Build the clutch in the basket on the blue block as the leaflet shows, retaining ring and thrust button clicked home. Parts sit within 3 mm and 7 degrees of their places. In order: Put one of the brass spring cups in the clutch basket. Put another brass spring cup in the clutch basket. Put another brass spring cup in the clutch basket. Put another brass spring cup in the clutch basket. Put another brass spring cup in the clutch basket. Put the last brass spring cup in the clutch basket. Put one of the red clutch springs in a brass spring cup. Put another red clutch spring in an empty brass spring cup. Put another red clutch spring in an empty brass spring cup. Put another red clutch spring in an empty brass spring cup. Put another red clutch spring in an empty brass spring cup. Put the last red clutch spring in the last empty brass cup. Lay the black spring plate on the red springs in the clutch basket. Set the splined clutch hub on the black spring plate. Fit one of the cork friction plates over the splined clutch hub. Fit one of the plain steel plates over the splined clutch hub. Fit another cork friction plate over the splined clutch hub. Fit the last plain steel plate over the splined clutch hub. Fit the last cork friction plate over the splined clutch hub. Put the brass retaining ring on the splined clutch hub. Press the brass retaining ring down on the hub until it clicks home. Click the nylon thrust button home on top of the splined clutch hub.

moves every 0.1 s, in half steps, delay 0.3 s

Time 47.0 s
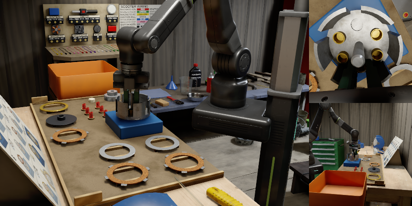C518 R484599518500600500600500491018e541475552

R500498502500500500510
R500498502500500500505
hold
hold
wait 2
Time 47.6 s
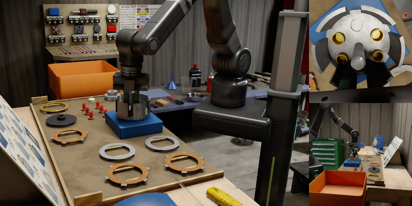C518 R484600518500600500600500491022e540475551

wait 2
R502474500
R500448502
R501428504
R501424512500500500507
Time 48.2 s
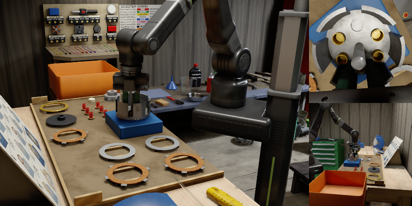C518 R484600518500600500600500491023e540475551

R497438533
R490462559
R488492585
R485512601
